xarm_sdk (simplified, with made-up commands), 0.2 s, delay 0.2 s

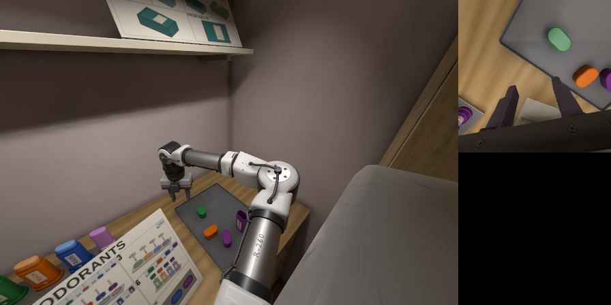R 708 -218 161, 1 0 -100, -65 -76 -1, 50. Base. Head -42 31. Camera 237 -61 654, 64 -58 -51, -67 -74 0
arm.set_servo_cartesian([707.7, -218.4, 161.3, -179.7, -0.3, -40.6])
arm.set_gripper_position(384)
base.move(0.0, 0.0, 0.0)
head.move(-42.4, 30.6)

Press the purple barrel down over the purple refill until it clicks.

arm.set_servo_cartesian([623.7, -308.7, 160.3, -180.0, -0.3, -20.4])
base.move(0.1, 0.0, 0.0)
